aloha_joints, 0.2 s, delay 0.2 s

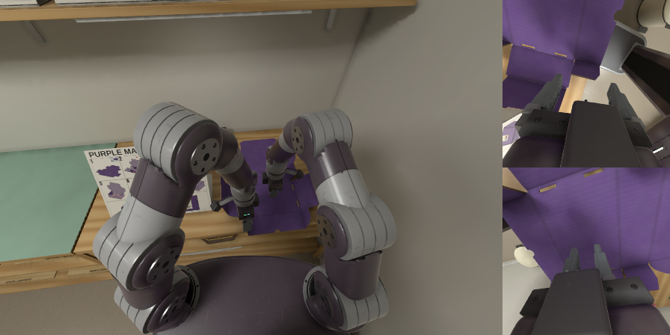R joints -15 31 24 97 0 28 -78, 435 -88 63, -1 0 -100, 100 6 -1, 30. L joints -34 19 16 124 0 22 -45, 308 24 110, -1 1 -100, -98 -20 1, 88. Torso joints 710. Base. Head 0 52. Camera 18 0 759, 61 0 -79, 0 -100 0
[-0.590, 0.327, 0.283, 2.168, 0.001, 0.378, -0.779, 0.94, -0.266, 0.544, 0.424, 1.688, -0.003, 0.494, -1.360, 0.32, 0.710, 0.000, 0.000, 0.000, 0.001, 0.908]

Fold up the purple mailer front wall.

[-0.594, 0.330, 0.290, 2.171, 0.008, 0.364, -0.856, 0.94, -0.276, 0.557, 0.434, 1.683, 0.008, 0.468, -1.433, 0.32, 0.710, 0.000, 0.000, 0.000, 0.001, 0.908]
